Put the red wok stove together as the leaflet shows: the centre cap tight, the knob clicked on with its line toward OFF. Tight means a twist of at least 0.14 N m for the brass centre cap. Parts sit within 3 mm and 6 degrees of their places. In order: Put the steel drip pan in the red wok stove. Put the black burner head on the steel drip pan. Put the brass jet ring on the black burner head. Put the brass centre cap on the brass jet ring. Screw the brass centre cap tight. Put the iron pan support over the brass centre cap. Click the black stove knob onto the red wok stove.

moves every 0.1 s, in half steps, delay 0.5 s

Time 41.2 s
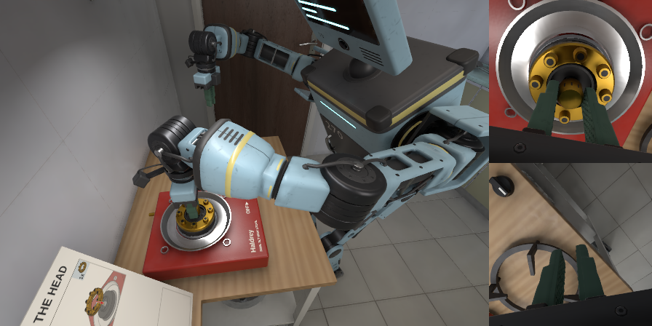C542 R464601451500600500538500592014e503564514 L466614334500600500500500600026e538569310

L500500500502608501500e501500498
L500500500500610500500
L500500500500610500500
L500500500500610500500
L500500500500610500500e499498502
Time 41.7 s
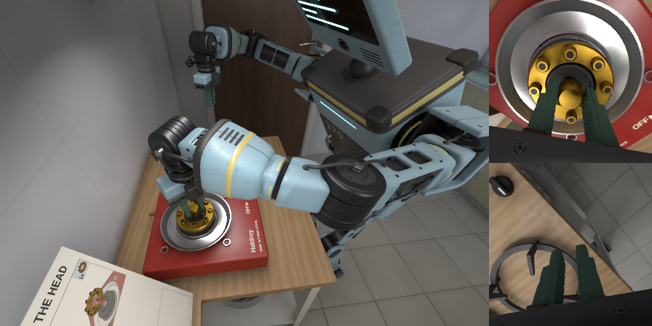C542 R464602451500600500538500592014e503565514 L466614334500600500585500553026e538570310

L500500500502610501500
L500500500501610502500
L500500500501610502500e499500498
L500500500502610501500
L500500500502604501500
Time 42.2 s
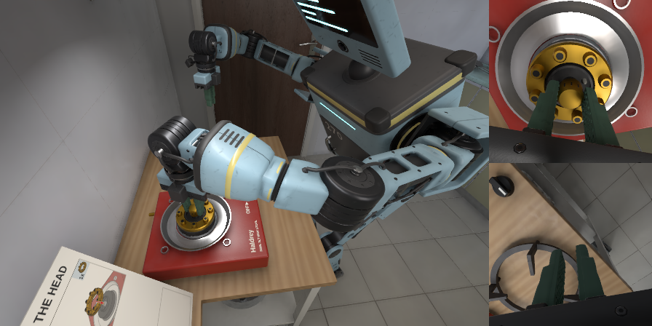C542 R464601451500600500538500592014e503565514 L466614334500600500590500456026e538571310

L499500502501566502500
hold
L499500502502504501500
hold
hold
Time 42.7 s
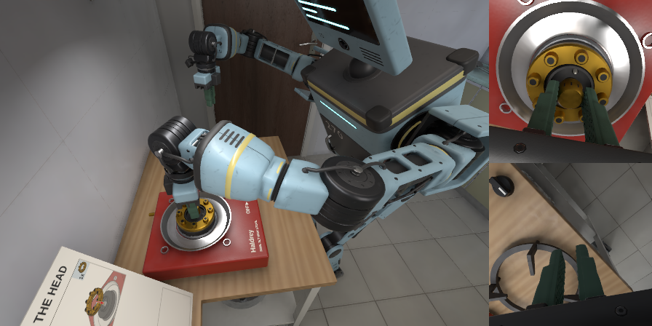C542 R464601451500600500538500592014e503564514 L466614334501600500510500401026e538571310

L500500500500500500510
hold
hold
L500500500
L500500500500492500500
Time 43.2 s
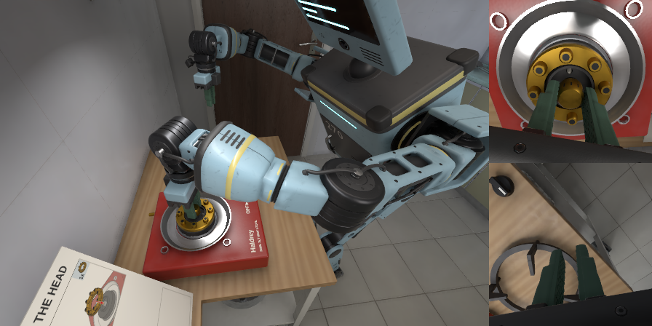C542 R464601451500600500538500592014e503564514 L466614334500600500481500402026e538572309

L500500500500450500500e500496500
L500500500501406498500
L500500500500384500500
L500500500500382500500e501496498
L500500500500380500500
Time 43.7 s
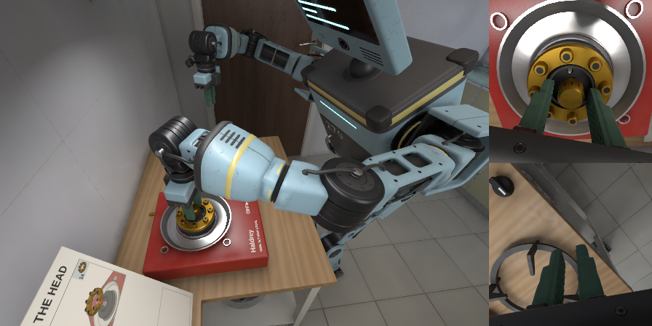C542 R464601451500600500538500592014e503564515 L466614334500600500481500402036e538572309

L501498498501380498500
L500498500500380500500e500494500
L500502500498380499500
L500500500500380500500
L500502500501380498500e499498502
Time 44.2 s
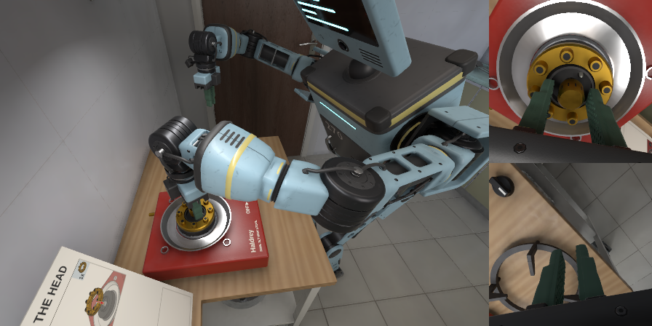C542 R464602451500600500538500592014e503565514 L466614334500600500565500424036e538571309

L500500500501380498500
L500500500500380500500e498492501
L500500500500380500500
L500498500500380500500
L500502500501380498500e499496502
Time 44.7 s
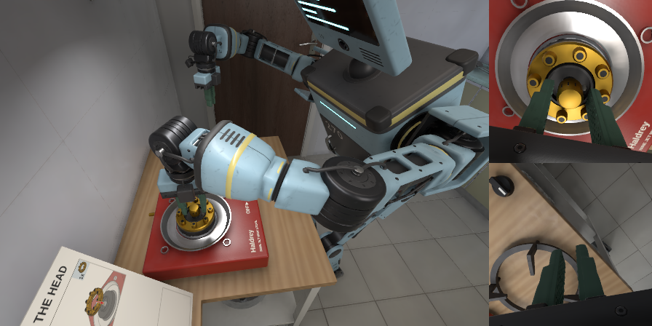C542 R464602451500600500538500592014e503565514 L466614334500600500597500525036e538571309

L500500500500382500500
L500500500500380500500
L500500500500380500500e500496500
L500500500501380498500
L500500500500380500500
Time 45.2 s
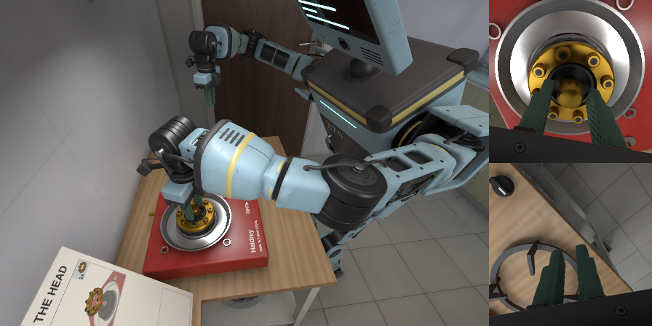C542 R464601451500600500538500592014e504564514 L466614334500600500521500598036e538570309

L500502500500380500500e501496498
L500498500500388500500
L500498500500430500500
L500500500500474500500
hold
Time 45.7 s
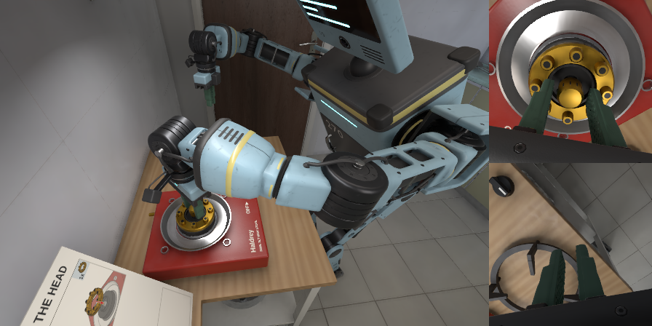C542 R464601451500600500538500592014e504564515 L466614334500600500422500562036e538569310

hold
L500500500500500500464
hold
hold
hold
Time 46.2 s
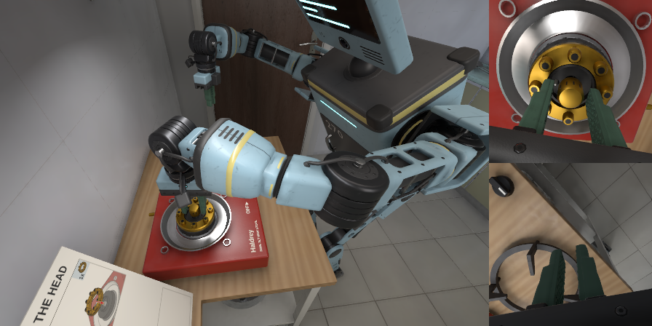C542 R464601451500600500538500592014e504564515 L466614334500600500400500502036e538568310

L500500500500508500500
L500500500500546500500
L500500500500586500500e500500500
L500500500500606500500
L500500500500610500500
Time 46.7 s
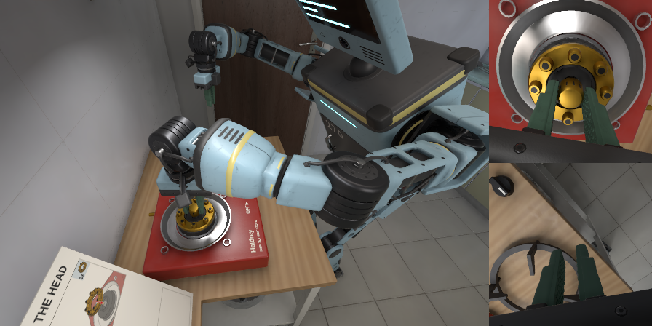C542 R464601451500600500538500592014e504564515 L466614334500600500400500502027e538568310

L500500500500610500500e498500499
L500500500500610500500
L500500500500610500500
L500500500500610500500
L500500500502610501500e501498498
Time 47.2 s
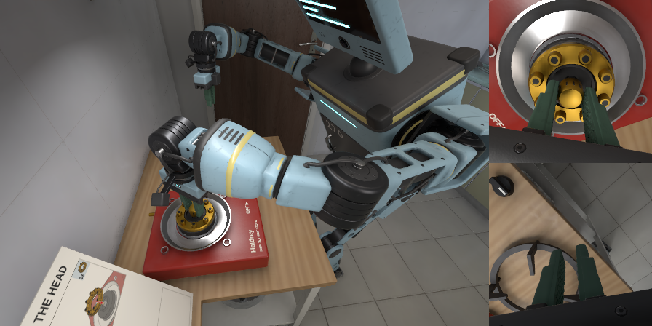C542 R464601451500600500538500592014e504564515 L466614334500600500421500561027e538569310

L500500500502610501500
L500500500500610500500
L499500502500610500500
L499500502502610501500e500500500
L499500502502610501500
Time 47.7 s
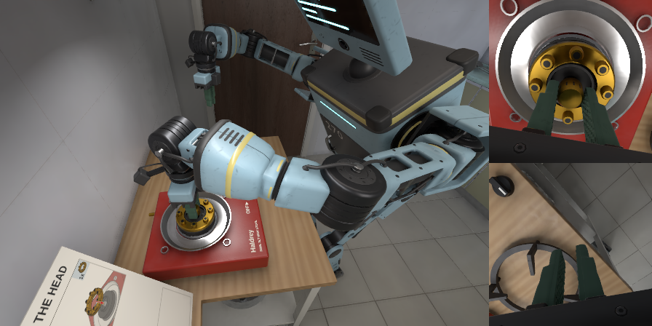C542 R464601451500600500538500592014e503564514 L466614334500600500510500600027e538570310

L500500500502610501500
L500500500500610500500
L499500502500610500500e502500501
L499500502502610501500
L499500502502610501500
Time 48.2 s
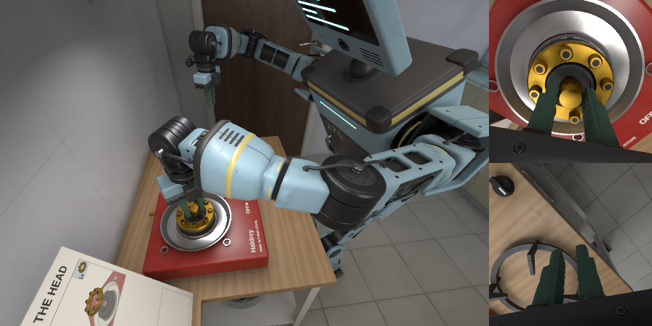C542 R464601451500600500538500592014e503565514 L466614334500600500590500544027e538570310

L499500502502610501500e502498499
L500500500501610502500
L500500500501610502500
L500500500502610501500
L499500502502604501500
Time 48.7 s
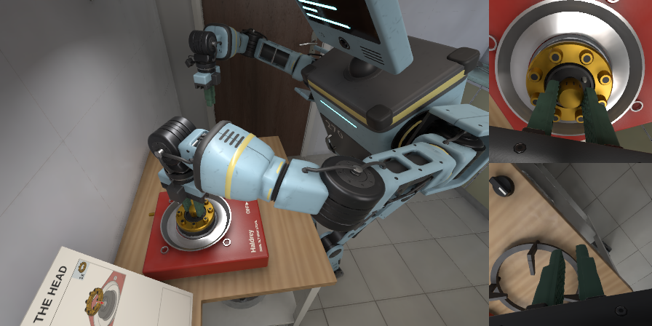C542 R464601451500600500538500592014e504564514 L466614334500600500585500447027e538571310

L499500502502566501500
hold
hold
hold
L500500500502500501510
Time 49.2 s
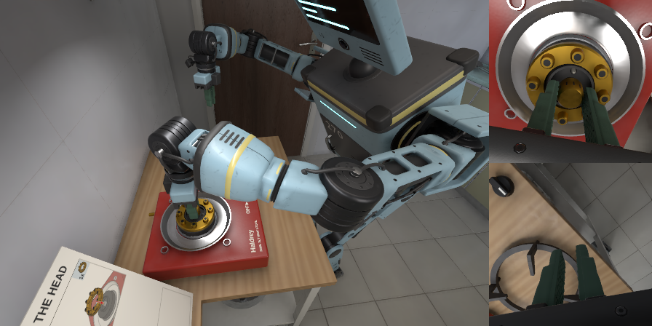C542 R464601451500600500538500592014e504564515 L466614334500600500500500400027e537572310

hold
hold
hold
L500500500500474500500e502494499
L500500500500426500500
L500500500500392500500
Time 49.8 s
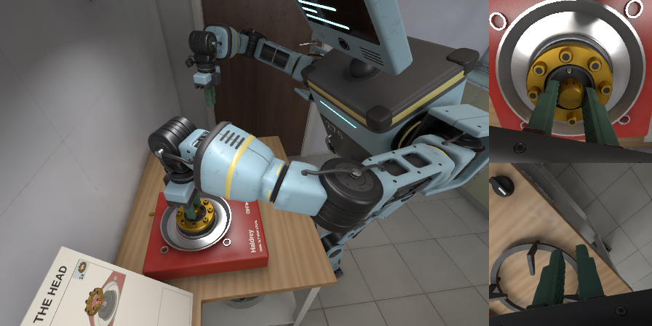C542 R464601451500600500538500592014e503564514 L466614334500600500481500402030e537572310

L500500500501382498500e499494502
L500500500501382498500
L500498500498380499500
L502500501498380499500e500496500
L500500500500380500500
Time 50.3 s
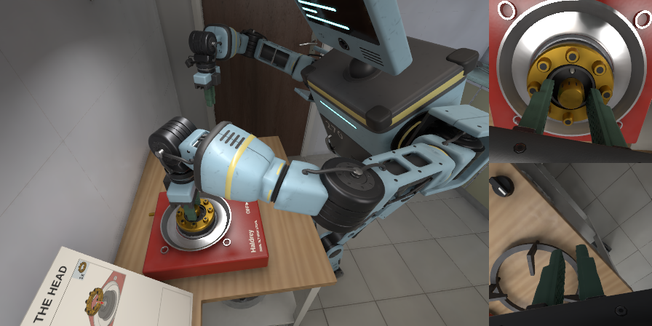C542 R464601451500600500538500592014e503564514 L466614334500600500505501400037e538572309

L500500500500380500500
L500502500501380498500e499498502
L500500500500380500500
L500498500500380500500
L500500500500380500500e500494500
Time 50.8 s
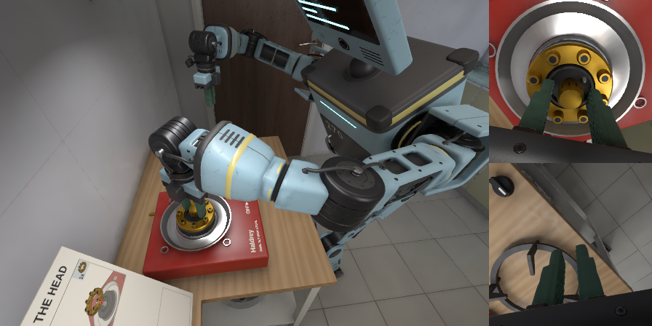C542 R464601451500600500538500592014e503564514 L466614334500600500591500459037e538571310

L500502500501380498500
L500500500501380498500
L500500500500380500500e501492498
L500500500500380500500
L501498498500380500500
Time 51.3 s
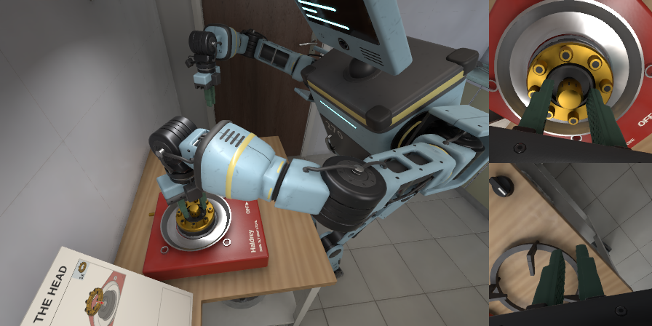C542 R464601451500600500538500592014e503564515 L466614334500600500577500563037e538571309

L500500500501380498500
L500500500501380498500e498494501
L500500500500380500500
L500498500500382500500
L500502500500406500500
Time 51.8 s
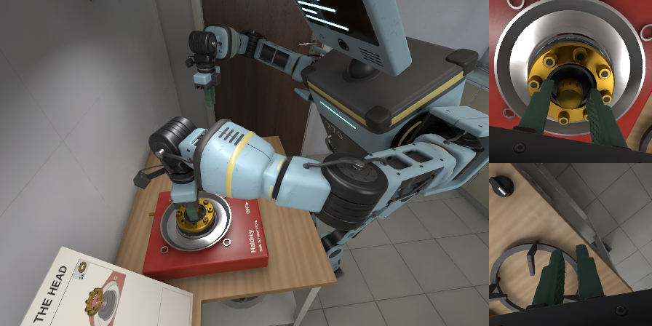C542 R464602451500600500538500592014e503565514 L466615334500600500478500597037e538569309

L500500500500452500500
hold
L500500500
hold
L500500500500502500463
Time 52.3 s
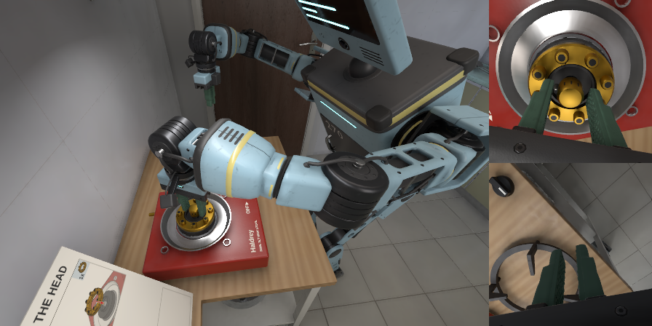C542 R464601451500600500538500592014e503564514 L466614334500600501403500524037e538569310

hold
L500500500
hold
L500500500500524500500e500494500
L500500500500566500500
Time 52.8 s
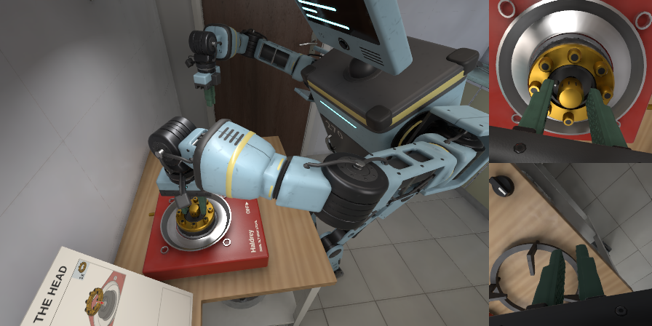C542 R464601451500600500538500592014e503564514 L466614334500600501400500503037e538569309

L500500500500598500500
L500500500500610500500e500502500
L500500500500610500500
L500500500499610502500
L500500500499610502500
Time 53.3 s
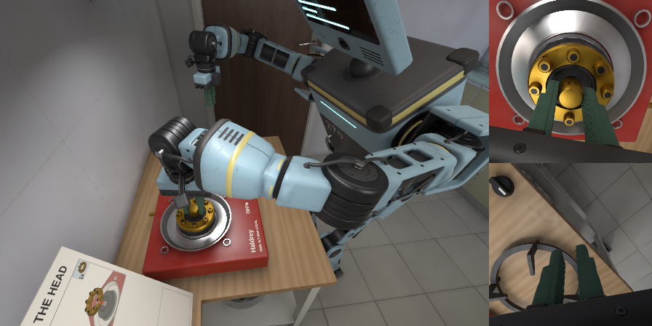C542 R464601451500600500538500592014e504564514 L466614334500600501401500510026e538568310

L500500500500610500500e500500500
L500500500500610500500
L500500500500610500500
L499500502502610501500e498498501
L499500502502610501500
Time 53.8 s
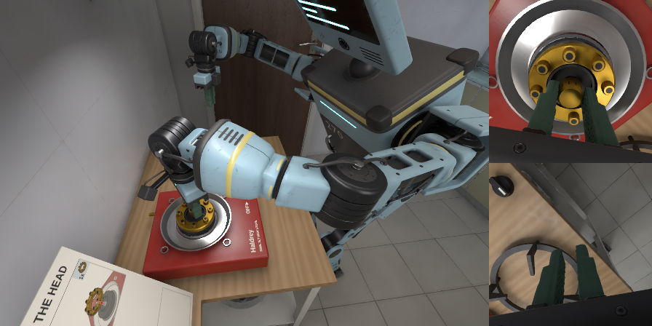C542 R464601451500600500538500592014e503564514 L466614334500600500451500587026e538569309

L499500502500610500500
L499500502500610500500
L499500502500610500500
L499500502500610500500e499500502
L499500502502610501500
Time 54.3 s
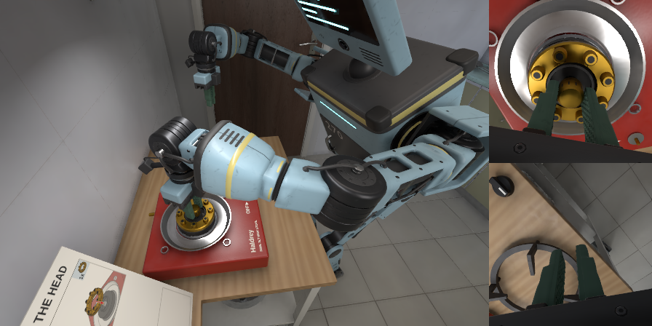C542 R464601451500600500538500592014e503564514 L466615334500600500549500587026e538570309

L499500502502610501500
L499500502500610500500e500502500
L499500502500610500500
L501500502500610500500
L501500502502612501500e503500497
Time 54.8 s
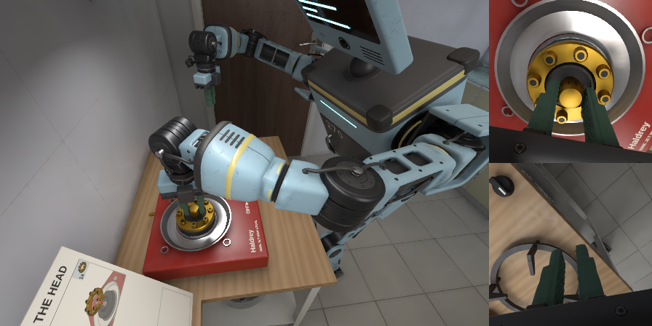C542 R464601451500600500538500592014e504564515 L466615334500600500600500505026e538571310

L501500502502610501500
L502500501502610501500
L502500501502586501500e501498498
L502500501500544500500
hold
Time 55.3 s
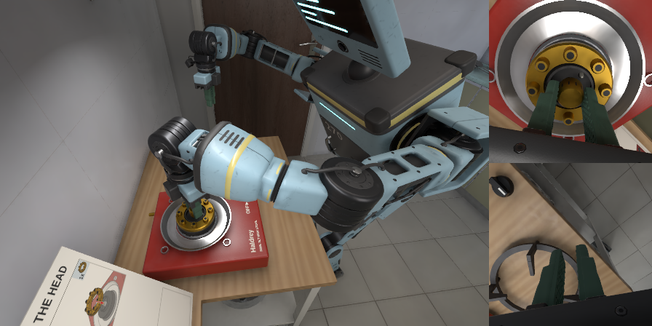C542 R464601451500600500538500592014e503565514 L466615334500600500557500418026e537572310

hold
hold
L502500501500498500510
hold
L500500500
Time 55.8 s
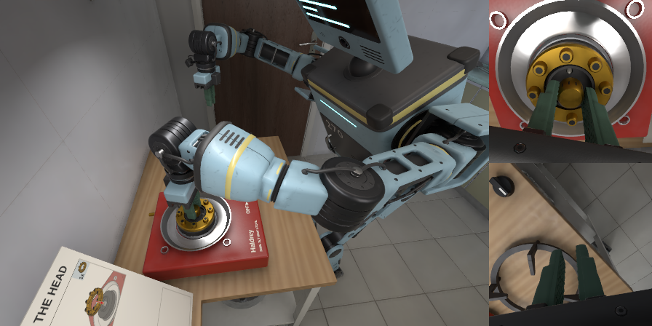C542 R464601451499600500538500592014e504564515 L466615334500600500480500402026e538571309

hold
L500502500501474498500
L500500500500428500500
L500500500500394500500
L500500500500382500500e500494500
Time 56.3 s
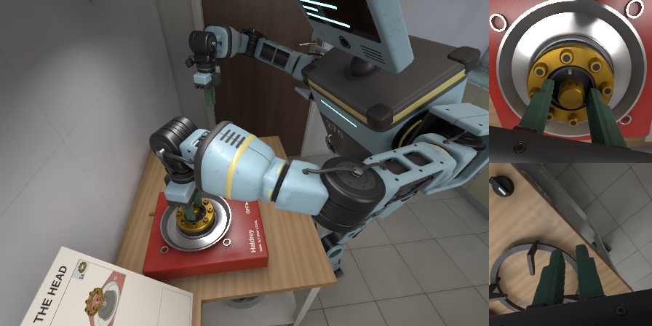C542 R464601451500600500538500592014e504564515 L466615334500600500480500402036e538571309

L500500500500380500500
L500498500500382500500
L500500500500382500500
L501500498500380500500e498494499
L500500500501380498500
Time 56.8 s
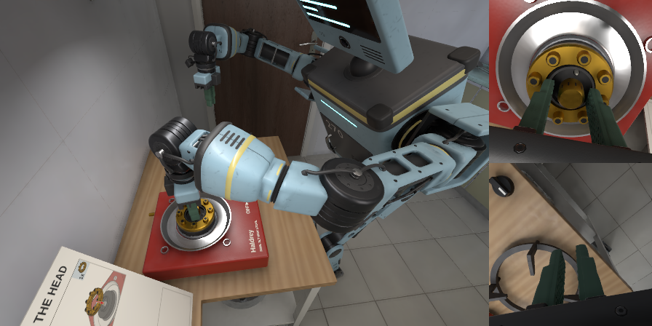C542 R464601451500600500538500592014e504564515 L466615334500600500536500407036e538572310

L500498500501382498500
L500500500500382500500e500492500
L500502500500382500500
L500500500500380500500
L500502500501380498500
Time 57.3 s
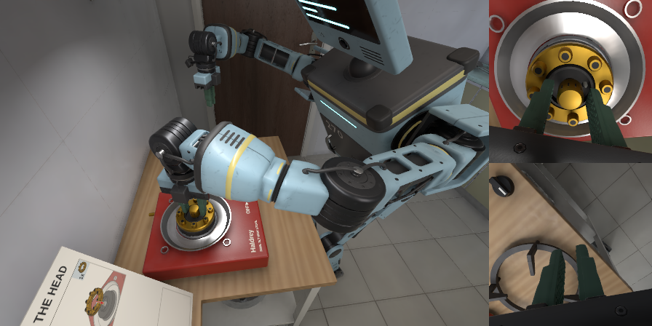C542 R464602451500600500538500592014e504564515 L466615334500600500599500490036e538571309

L500498500501382498500e500492500
L500500500500382500500
L500500500498380499500
L500496500500380500500
L500500500501380498500e502492501
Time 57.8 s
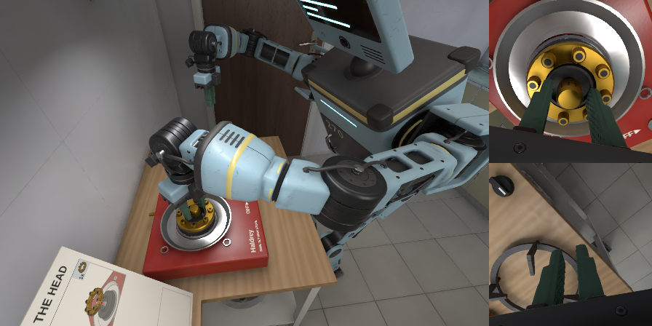C542 R464601451500600500538500592014e504564515 L466615334500600501554500584036e538570309

L500500500501380498500
L500500500500382500500
L500504500500382500500
L500500500500408500500e501496498
L500500500500454500500
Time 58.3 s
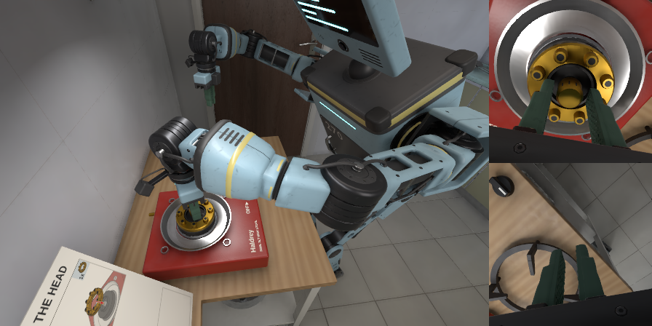C542 R464601451500600500538500592014e503565514 L466615334500600500450500587036e538570309

hold
hold
hold
L500500500500500500486
hold
